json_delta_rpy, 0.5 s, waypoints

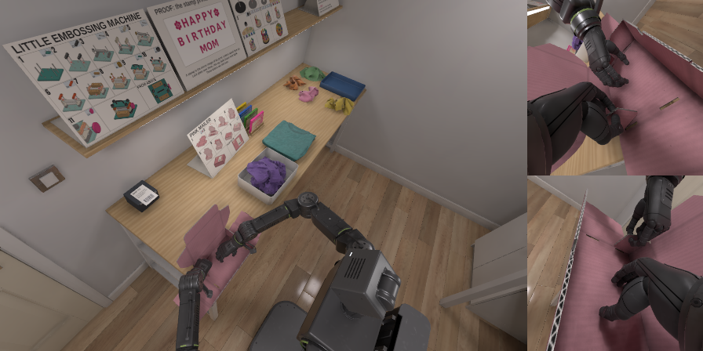R 518 -15 15, 1 0 -100, 48 88 1, 46, tips 12 10 105, 18 68 106, 3 69 106, -10 70 102, -23 71 92. L 550 104 47, 18 4 -98, -21 98 0, 0, tips 14 -34 90, 16 -46 92, 5 -38 53, -8 -35 47, -18 -35 43. Base. Camera 246 322 1169, 28 -57 -77, -82 -56 12

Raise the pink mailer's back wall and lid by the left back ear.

{"right": {"position": {"x": 0.0, "y": -1.0, "z": -6.2}, "rotation": {"roll": -0.2, "pitch": 0.4, "yaw": -0.1}, "thumb": {"thumb_x": 1.1, "thumb_y": 3.2, "thumb_z": -0.2}, "index": {"index_x": 0.0, "index_y": 4.9, "index_z": 0.2}, "middle": {"middle_x": -0.1, "middle_y": 2.3, "middle_z": 1.3}, "ring": {"ring_x": 0.0, "ring_y": -0.2, "ring_z": 0.0}}, "left": {"position": {"x": -6.7, "y": -2.3, "z": -14.3}, "rotation": {"roll": 0.0, "pitch": 0.2, "yaw": 1.8}, "thumb": {"thumb_x": 3.5, "thumb_y": -14.6, "thumb_z": -9.6}, "index": {"index_x": 3.7, "index_y": 15.0, "index_z": -11.0}, "middle": {"middle_x": 0.0, "middle_y": 0.5, "middle_z": 0.3}, "ring": {"ring_x": 0.0, "ring_y": 0.0, "ring_z": -0.1}, "little": {"little_x": 0.2, "little_y": -0.4, "little_z": -0.4}}}
